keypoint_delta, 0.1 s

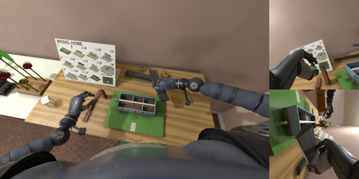R 158 562 370, -20 73 66, -97 -8 -21, 35, tips 15 12 124, 15 80 126, 6 45 62, -10 43 56, -22 42 51. L -243 527 252, 34 67 66, 9 67 -73, 15, tips 15 -32 125, 24 -62 126, 6 -62 126, -10 -40 66, -21 -39 59. Base. Camera 1478, 0 86 51, 100 0 0

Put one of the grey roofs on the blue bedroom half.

R482495489445499489480500478t501518498i501482497m500500500r500500500l501500500 L500500500501503497500497503t500500500m500499500r500500500l499500500
